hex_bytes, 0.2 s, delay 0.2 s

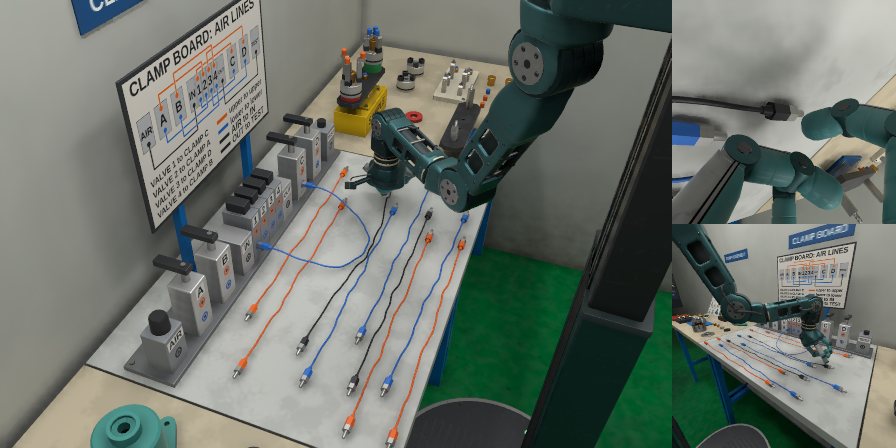R 136 943 1278, 12 82 56, 18 -57 80, 33, tips 0 29 106, 20 11 136, -20 11 136. Base. Camera 973, 0 64 77, 100 0 0

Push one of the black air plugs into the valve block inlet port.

8017D08498027F8800C78800800800800800800800800800800800800
